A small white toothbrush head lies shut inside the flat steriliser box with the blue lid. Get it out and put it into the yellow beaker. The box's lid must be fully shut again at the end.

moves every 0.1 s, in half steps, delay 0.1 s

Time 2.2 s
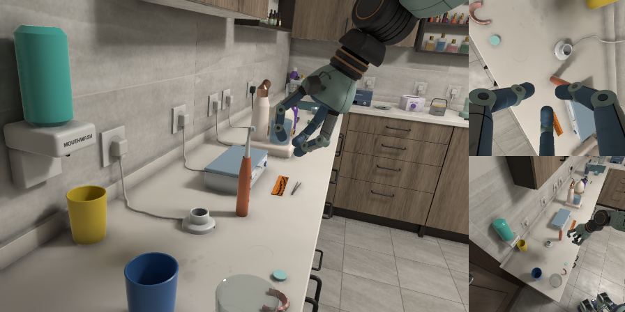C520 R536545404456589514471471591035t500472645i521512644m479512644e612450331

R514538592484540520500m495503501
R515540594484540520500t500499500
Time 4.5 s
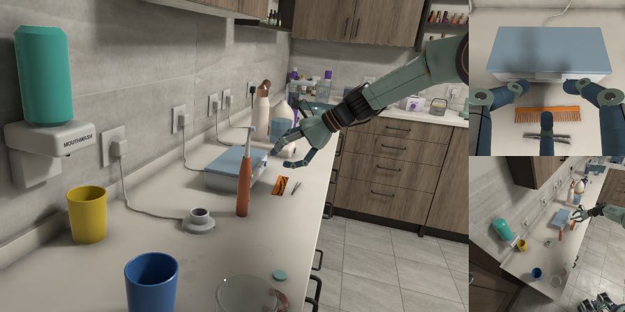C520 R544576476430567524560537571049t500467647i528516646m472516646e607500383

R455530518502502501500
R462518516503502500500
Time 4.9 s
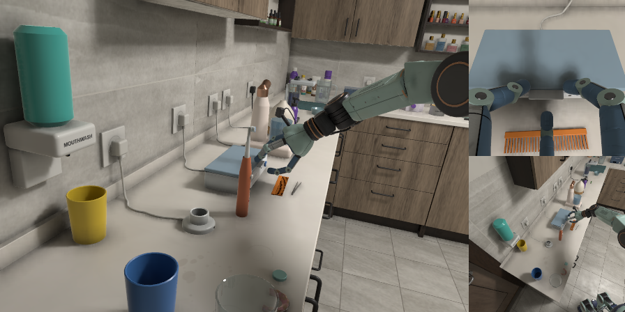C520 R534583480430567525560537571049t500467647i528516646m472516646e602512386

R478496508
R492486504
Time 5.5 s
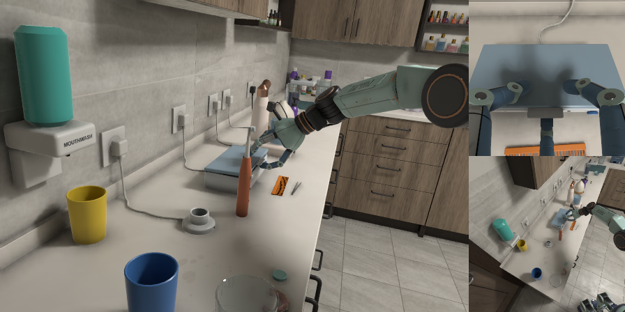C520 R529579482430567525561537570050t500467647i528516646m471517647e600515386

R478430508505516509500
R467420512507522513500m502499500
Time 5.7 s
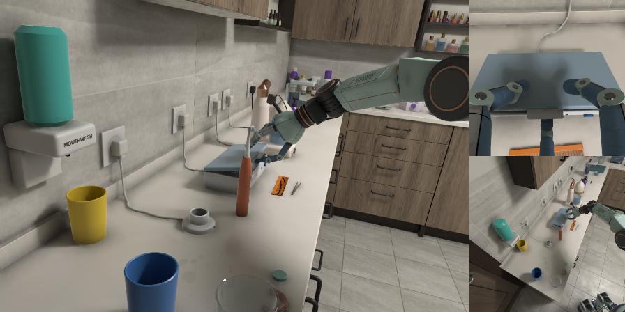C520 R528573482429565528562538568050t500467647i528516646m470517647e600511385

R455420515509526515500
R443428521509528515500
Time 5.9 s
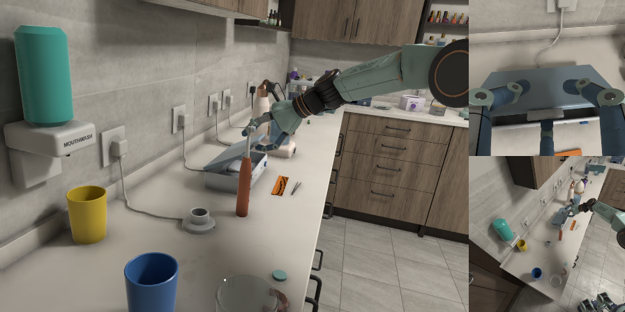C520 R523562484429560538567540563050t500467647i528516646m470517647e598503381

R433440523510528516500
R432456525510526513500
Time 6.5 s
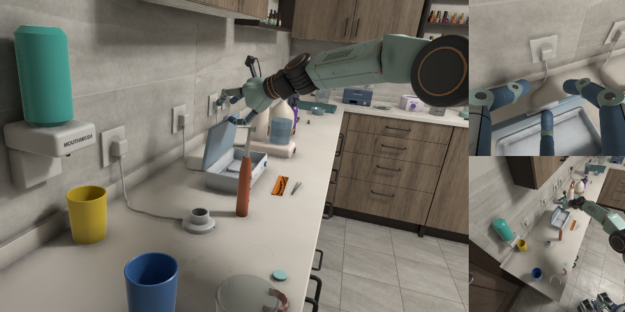C520 R506548491434546559575544549049t500467647i528516646m472516647e589507378

R552514480487496484500m499500500
R570524469482494478500
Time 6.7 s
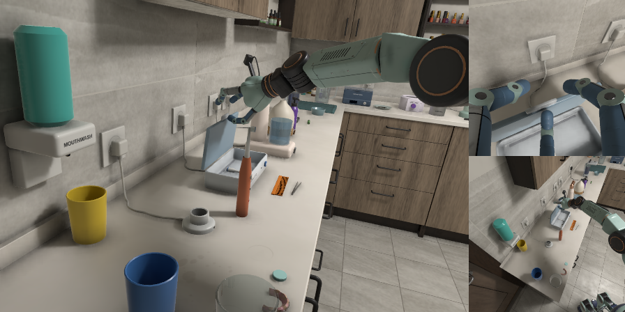C520 R508548490436549559577543547049t500467647i528516646m473516647e589505377

R574534462480494474500
R569540458478494473500
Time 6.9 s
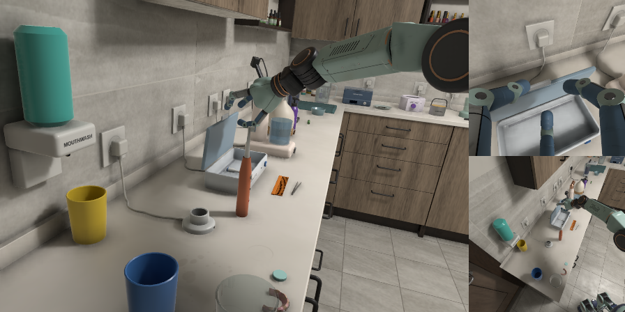C520 R517552486440560553580539546049t500467647i528516646m472516647e594496376

R558540462480494477500
R549534467482496481500
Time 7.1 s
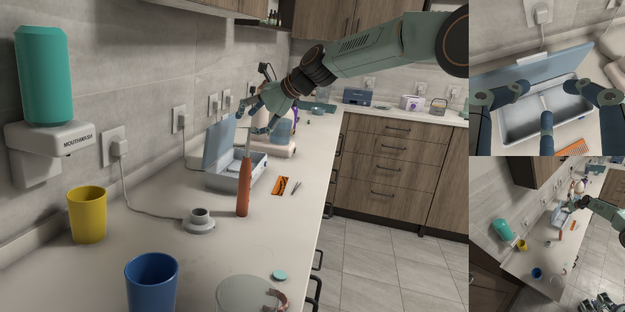C520 R523556482444567548582536545049t500467647i528516646m472516647e595494375

R535526475486496486500
R524516483490496490500
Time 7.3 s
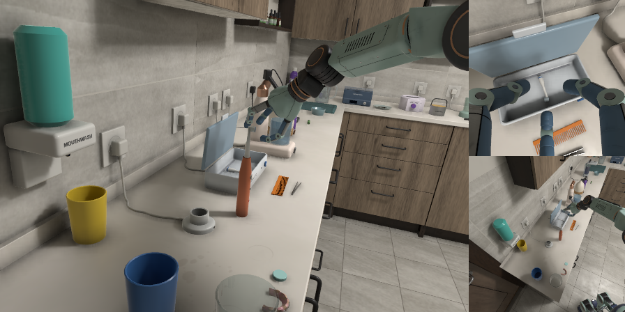C520 R529560478448574542583533544049t500467647i528516646m472516647e596492375

R515510491495498493500
R505504497
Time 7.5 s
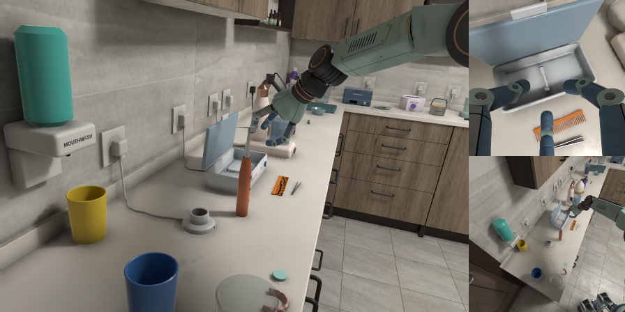C520 R531562476450578539584531545049t500467647i528516646m472516647e597492375

R501502498498500499500
hold
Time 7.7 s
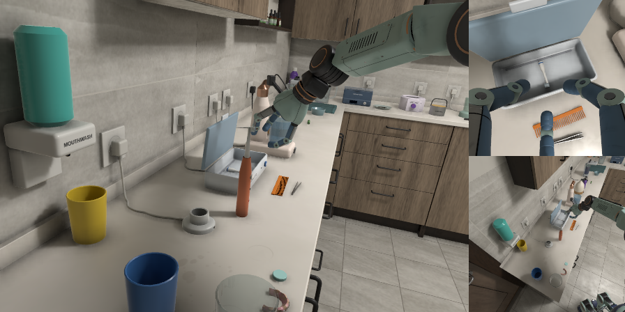C520 R532562476451578538584531544049t500467647i528516646m472516647e597491374

Rt500502500i499500500m501499500
R499502502504496498500t500512500i490495500m510494500
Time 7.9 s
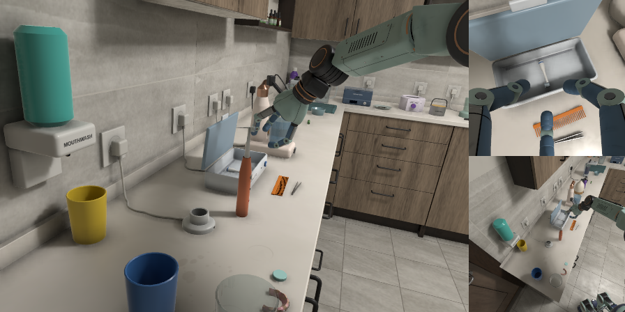C520 R532562476451579538584531544049t500467647i528516646m472516647e597492375

R495506503508490496500t500508498i491495497m510494497
R488510506513484493500t500504500i497498500m504498500
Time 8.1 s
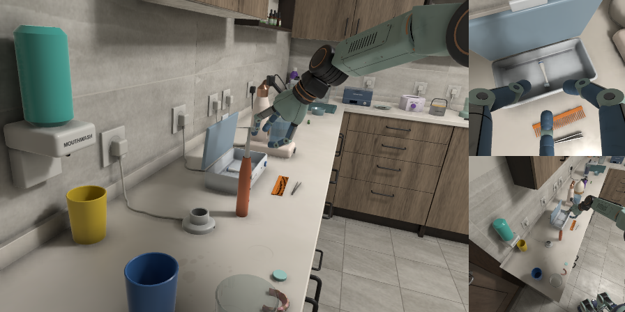C520 R532562476451579538584530546044t500471647i526515646m474515647e597492375

R484516508520476488500t500504500i497498500m503498500
R481520508525468484500t500503501i499499502
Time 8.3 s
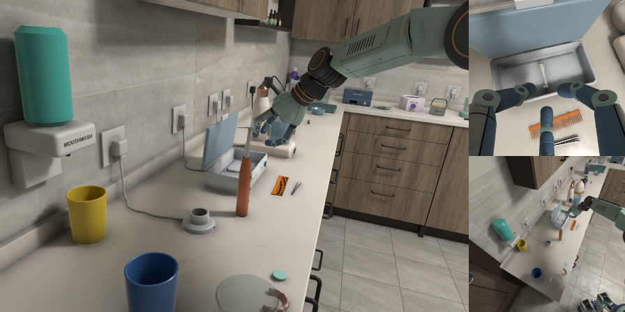C520 R530564477451578539581523554032t500475646i521512645m480512646e596494375

R477522510526464483500i497498501
R476522511529464482500t500508497i490494496m511494496
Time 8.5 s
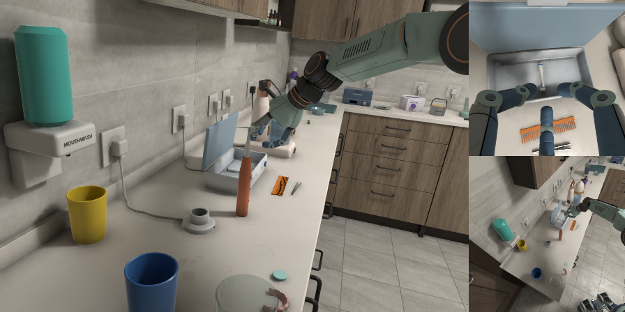C520 R529566477451577540576515563029t500478647i520512646m480511646e595495375

R477522510529466482500t500517492i480488488m521488488
R477522510529466482500t500499501i501501501m499501501
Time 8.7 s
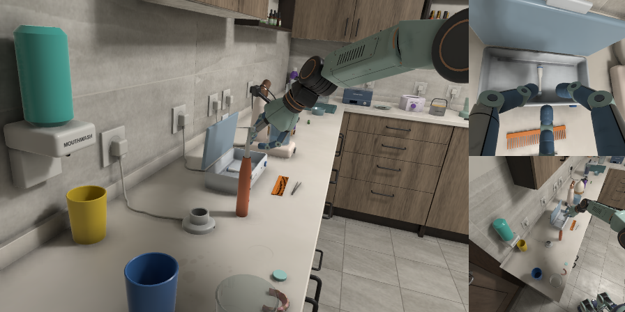C520 R526568478451576542567503574024t500480646i517510646m483510646e594498376

R477522510529466480500t500493503
R478524511529466480500
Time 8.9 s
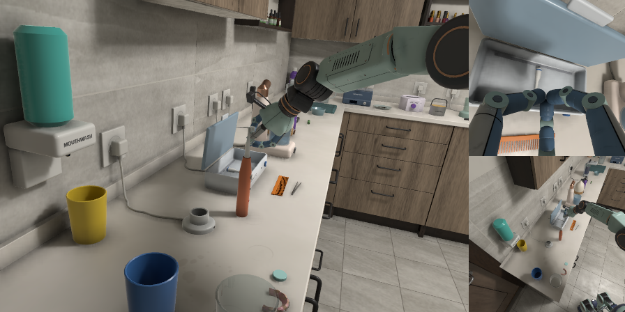C520 R524571479451575544556489582003t500489642i508504641m493504641e592500377

R476526511529466480500
R476530514528466481500
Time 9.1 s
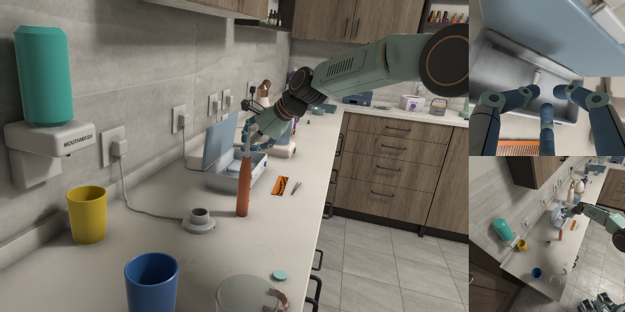C520 R521574481451574546541473587024t500480646i517510647m483510646e590505378

R476536514528468481500
R476544514522476485500
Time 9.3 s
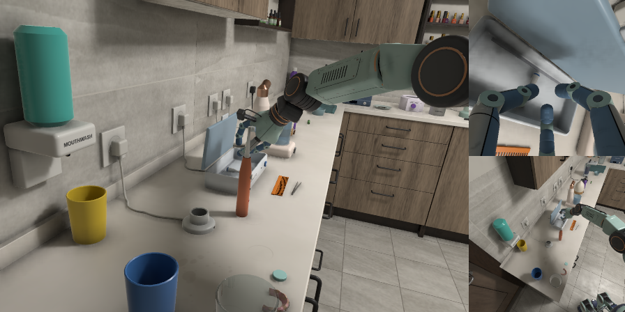C520 R518576482450573547530464588025t500479646i518511647m483510647e589508378

R478550515514484488500
R480548515507492495500
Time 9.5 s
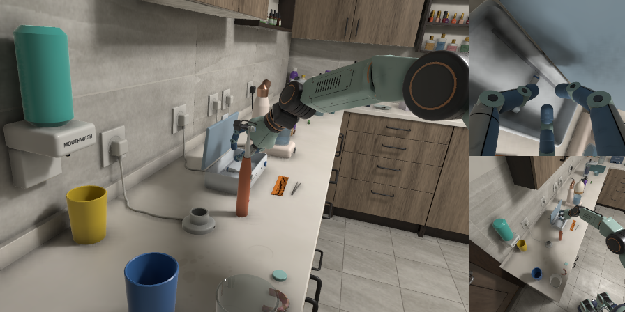C520 R516581484450572549519454587025t500479646i518511647m482510647e587514379

R487538513503498500500
R493528509
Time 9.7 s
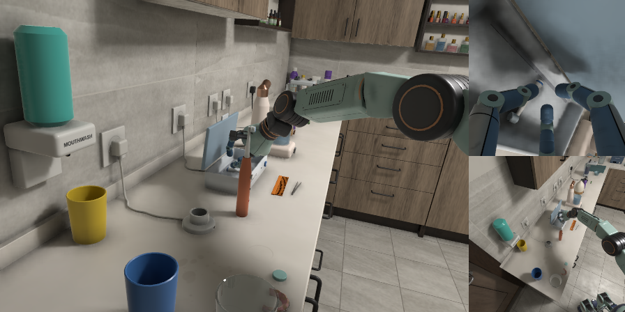C520 R514587485450572549514451586025t500479646i518511647m482510647e586522381

R495520506
R498514503
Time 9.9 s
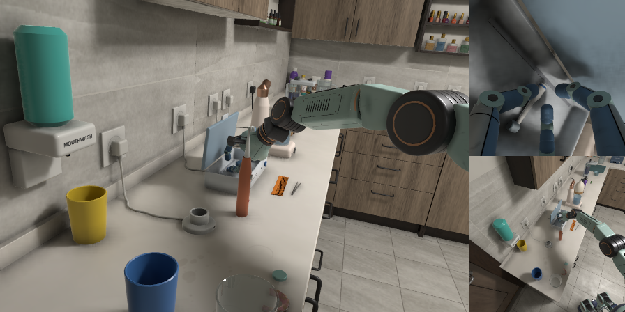C520 R513590486450572549514451586025t500479646i518511647m482510647e585528381

hold
R500502500
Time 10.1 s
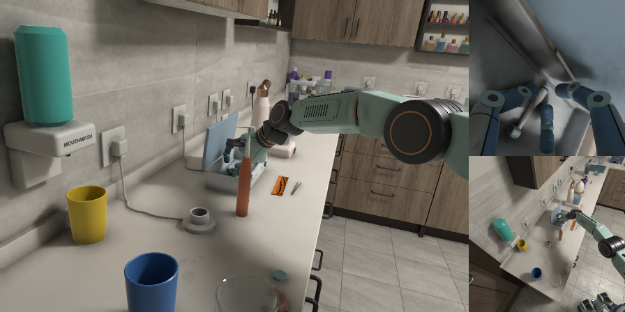C520 R512591487450571549514451586025t500480646i518511647m482510647e585530381

Rt500499501
Ri498499500m501499500
Rt500504501i495497500m504497500
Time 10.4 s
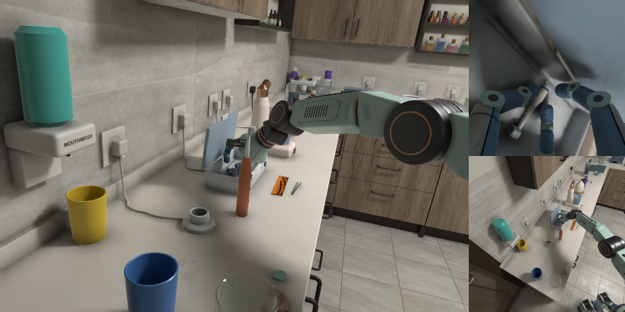C520 R512591487450571549515451586025t500480646i518511647m482510647e585530381

R499504502499502502500
R500506503496502502500t500505500i495497500m505497500
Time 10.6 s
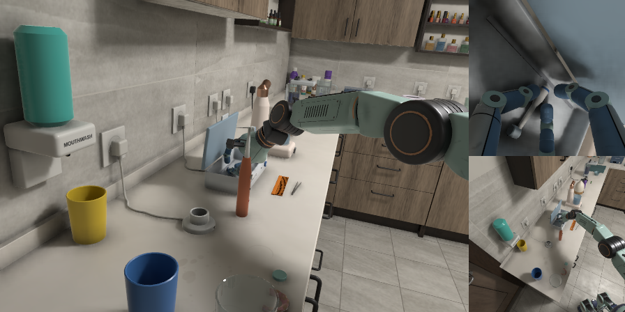C520 R512591487450571549515451586020t500482647i515509647m484509647e585530381

R502504501496502502500t500505500i495497500m505498500
R502504501t500499500i495497500m500500499
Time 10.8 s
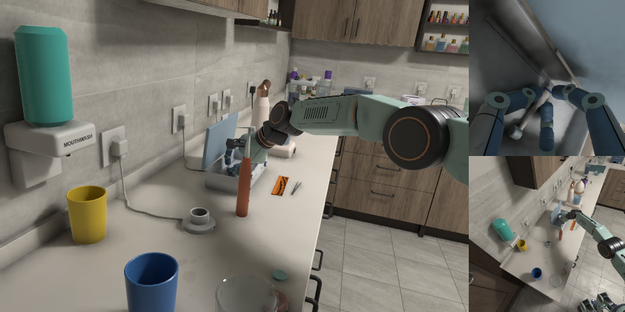C520 R512592487450572548516453587013t500486647i512507647m487508647e585533382

Rt500499499i495497499m499500499
R500504500499500502500i495497499m499499499
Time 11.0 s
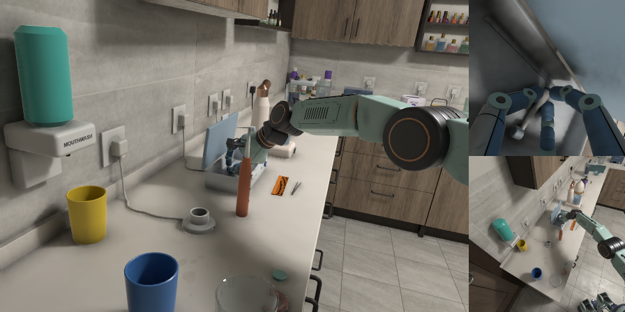C520 R512592487450572548517453587012t500486646i509505647m486509647e585533382

Ri495497500
R500498500t500498501i499499500
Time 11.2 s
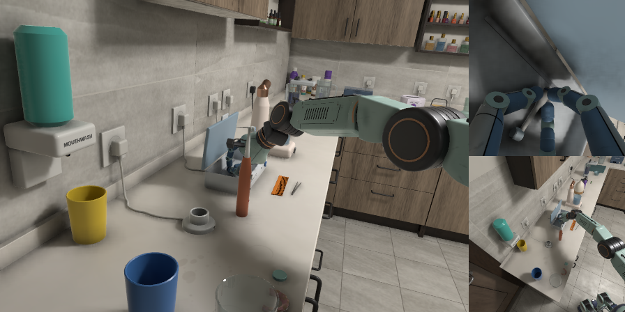C520 R512592487449572548517454587011t500486646i508505647m486509647e586533382

R500496500t500502499i496498497m504497498
R500490500
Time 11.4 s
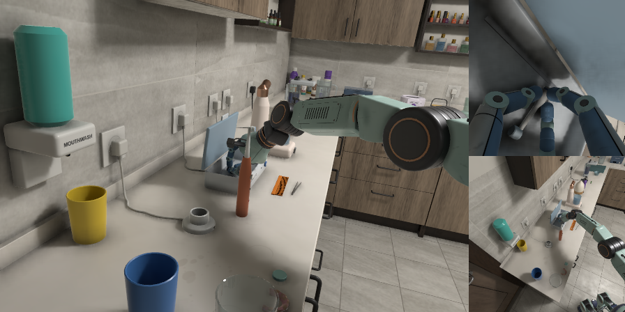C520 R513592487449572548517454587010t500485646i506504647m486508646e586533382

R500484500t500503499i497498498m504497498
R498474499
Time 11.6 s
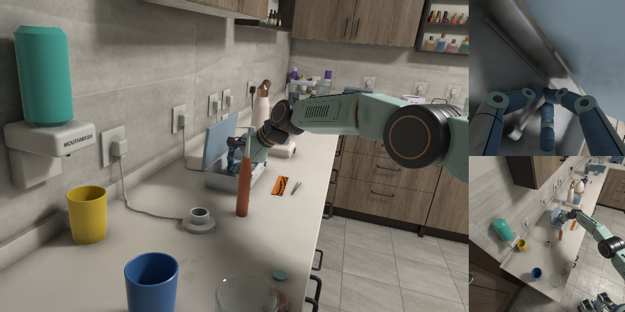C520 R513591487449572548517454587007t500485646i504503645m488508646e586532382

R498464499
R500458500
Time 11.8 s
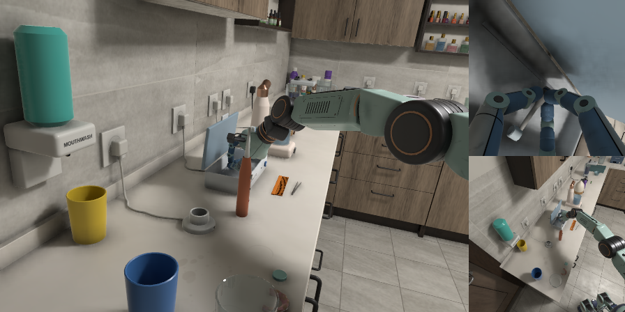C520 R512587487449572548517454587006t500486646i504502645m488508646e586530381

R502458501m502498499
R500466500
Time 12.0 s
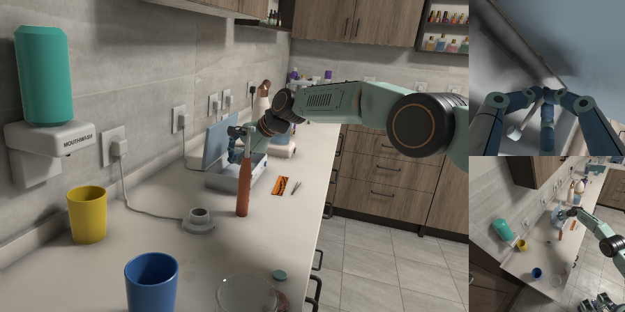C520 R512583487449572548517454587006t500486646i504502645m488508646e586527381

R500478500
R500488500
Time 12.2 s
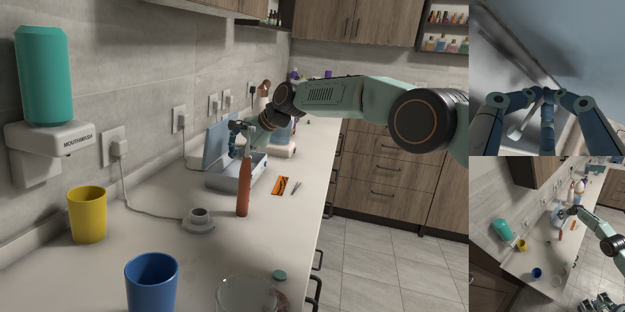C520 R512579487449572548517454587006t500486646i503502645m488508646e586526381

hold
hold
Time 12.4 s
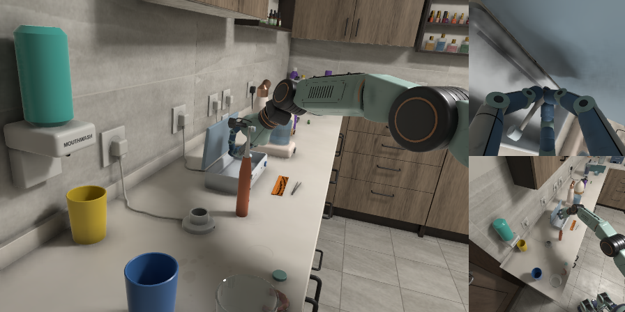C520 R512578487449572548517454587006t500486646i503502645m488508646e586525381

R501498498
R508478496
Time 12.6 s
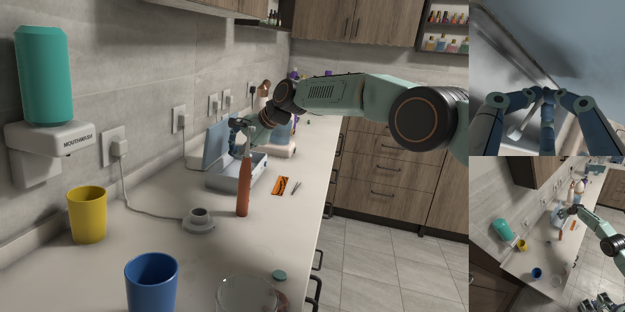C520 R513578487449572548517454587006t500486646i503502645m488508646e586525381

R513456490497502500500
R502434471487510507500t500503499m501497499
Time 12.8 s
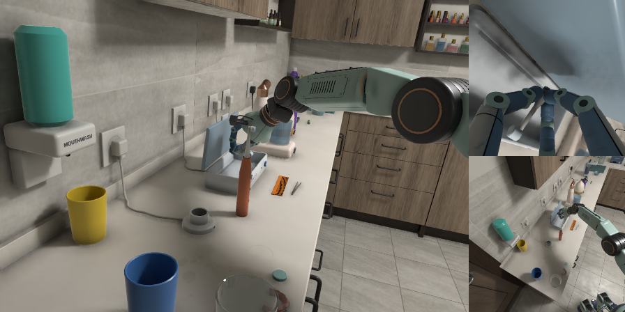C520 R514573486449572548518455587006t500486646i503502645m488508646e587517380

R486424453475518516500
R470424441468524521500
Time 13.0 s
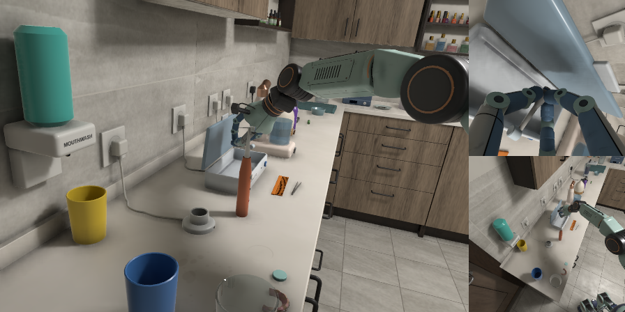C520 R513567483449573546523461589006t500486646i503502645m488508646e587513379

R463430437463526521500
R458436436461528520500
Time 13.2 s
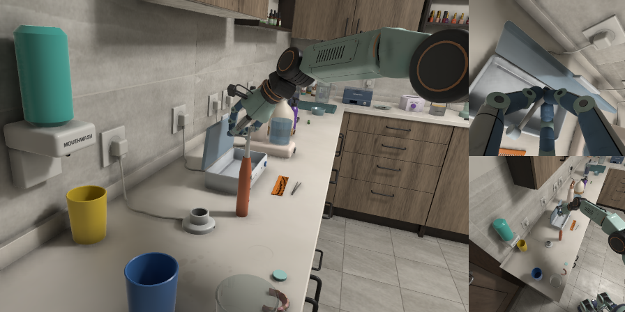C520 R508558474446574540537479590006t500486646i503502645m488507646e587502375

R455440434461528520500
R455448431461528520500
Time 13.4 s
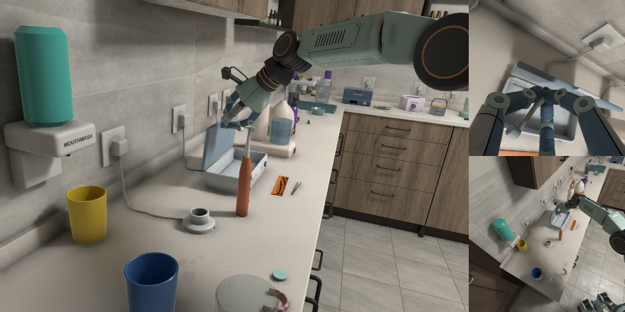C520 R505553469445575536546491588006t500486646i503502645m488507646e586500373

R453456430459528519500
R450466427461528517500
